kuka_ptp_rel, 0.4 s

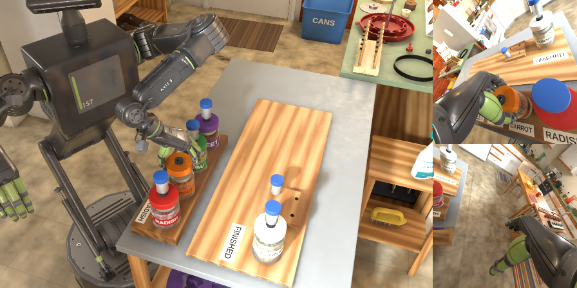R joints 52 82 -11 128 87 -98 39, 359 -353 280, 0 0 -100, 100 0 0, 96, tips 15 -12 123, 21 106 124, 4 106 125, -13 107 122, -28 104 102. L joints 117 6 -112 106 94 -100 151, 416 45 148, 0 1 -100, -51 -86 -1, 70, tips 15 -6 125, 21 -90 126, 4 -93 125, -12 -91 121, -28 -89 109. Torso joints 376. Base. Camera 1112 -414 991, -56 48 -68, 65 76 0

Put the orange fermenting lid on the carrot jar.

L: PTP_REL {A1 -1.28, A2 -0.43, A3 -0.88, A4 0.13, A5 -1.09, A6 0.76, A7 0.96}
L: GRIP(55.4)
L: SET_thumb({thumb_x -0.7, thumb_y 6.0, thumb_z 0.9})
L: SET_index({index_x 0.5, index_y -2.8, index_z 0.2})
L: SET_middle({middle_x -0.5, middle_y -0.9, middle_z 0.9})
